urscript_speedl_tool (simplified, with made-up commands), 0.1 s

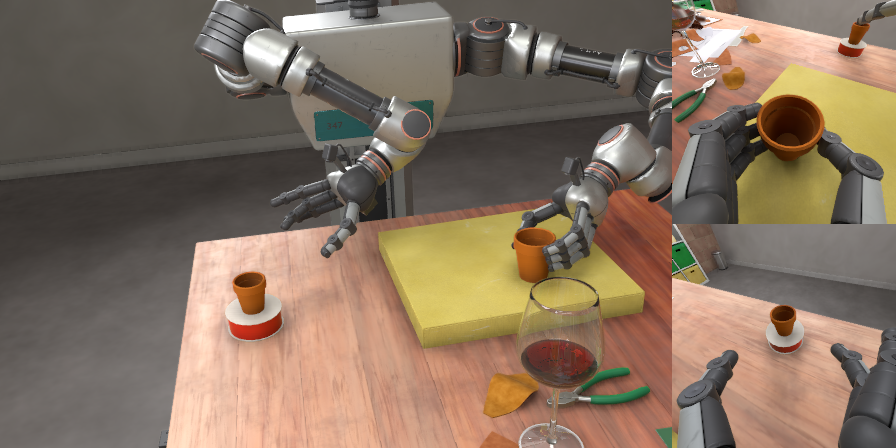R -94 559 1072, -73 48 -50, -56 0 83, 109, tips 0 -64 145, 23 102 129, 0 63 147, -23 101 130. L 282 597 1032, -72 48 -51, -56 5 83, 51, tips 0 41 145, 23 -32 147, 0 -28 146, -23 -23 146. Camera 687, -4 45 89, 100 8 0

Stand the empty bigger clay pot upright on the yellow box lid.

right: speedl(in_tool([0.000, 0.000, 0.000, 0.00, 0.00, 0.00]), a=5)
right: rq_move(33)
right: set_thumb([0.000, 0.000, 0.000])
right: set_index([0.000, 0.000, 0.000])
right: set_middle([0.000, 0.000, 0.000])
right: set_ring([0.000, 0.000, 0.000])
left: speedl(in_tool([-0.002, 0.002, 0.006, 0.00, 0.00, 0.00]), a=5)
left: rq_move(157)
left: set_thumb([0.000, 0.061, 0.005])
left: set_index([0.000, -0.035, 0.005])
left: set_middle([0.000, -0.040, 0.010])
left: set_ring([0.000, -0.030, 0.005])
